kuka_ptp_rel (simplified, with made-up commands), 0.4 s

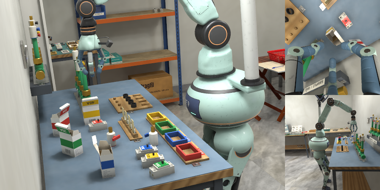R joints 3 22 99 0 54 -24, 502 -30 218, 2 0 -100, 94 35 2, 43, tips 0 -29 146, 26 15 146, -25 15 146. Torso joints 319. Base. Camera 672 1447 574, -23 -92 -30, -96 27 -8

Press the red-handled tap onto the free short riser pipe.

PTP_REL {A1 -11.01, A2 0.47, A3 1.16, A4 -1.78, A5 -1.72, A6 17.50}
GRIP(43.2)
